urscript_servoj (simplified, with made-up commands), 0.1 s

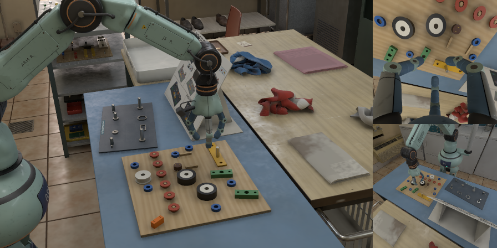R joints 4 42 78 1 57 -84, 595 -44 991, -1 1 -100, 19 98 1, 51, tips 0 -34 146, 28 17 147, -28 17 147. Torso joints 321. Base. Camera 260 -1212 1685, 20 86 -47, 97 -25 -4
servoj([0.0778, 0.7316, 1.3606, 0.0154, 0.9874, -1.4662])
rq_move(164)
set_thumb([0.000, -0.034, 0.146])
set_index([0.028, 0.017, 0.147])
set_middle([-0.028, 0.017, 0.147])
set_torso([0.321])
set_base([0.000, 0.000, 0.0000])

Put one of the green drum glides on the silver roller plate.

servoj([0.0833, 0.7825, 1.2931, 0.0188, 0.9961, -1.4647])
set_thumb([0.000, -0.034, 0.147])
set_index([0.029, 0.017, 0.147])
set_middle([-0.029, 0.017, 0.147])
set_base([0.000, 0.000, 0.0002])
